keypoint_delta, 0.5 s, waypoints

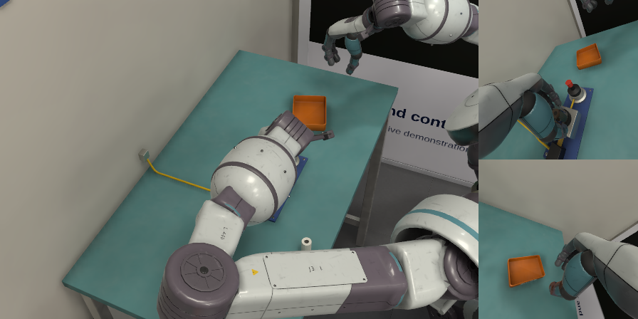R 236 949 1235, 0 100 0, -65 0 76, 41, tips 22 28 153, 30 88 155, 6 89 154. L 39 1048 946, -1 100 -1, 35 -1 -94, 47, tips 22 -24 153, 30 -91 154, 5 -91 155. Camera 1133, -4 73 68, 100 5 0

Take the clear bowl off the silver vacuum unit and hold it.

R500500501503501496499501504t500500501i500500500m500499499 L497500498458500498547498509t500500500i500500500m500501500
